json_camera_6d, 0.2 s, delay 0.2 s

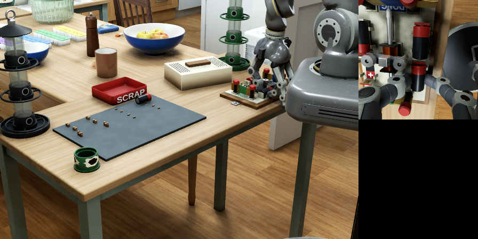R 280 -98 1650, -7 88 48, 71 38 -59, 18, tips 0 -22 174, 30 95 176, 0 19 177, -30 95 176. Base. Camera 1403, 1 -91 -42
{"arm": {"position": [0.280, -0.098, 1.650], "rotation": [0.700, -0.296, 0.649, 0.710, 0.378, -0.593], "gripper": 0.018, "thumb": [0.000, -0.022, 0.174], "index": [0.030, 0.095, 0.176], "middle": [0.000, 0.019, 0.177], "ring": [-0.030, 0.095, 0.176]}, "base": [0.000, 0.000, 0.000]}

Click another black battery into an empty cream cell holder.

{"arm": {"position": [0.280, -0.098, 1.650], "rotation": [0.702, -0.293, 0.649, 0.709, 0.375, -0.597], "gripper": 0.000, "thumb": [0.000, -0.019, 0.174], "index": [0.030, 0.095, 0.176], "middle": [0.000, 0.013, 0.176], "ring": [-0.030, 0.095, 0.176]}, "base": [0.000, 0.000, 0.000]}
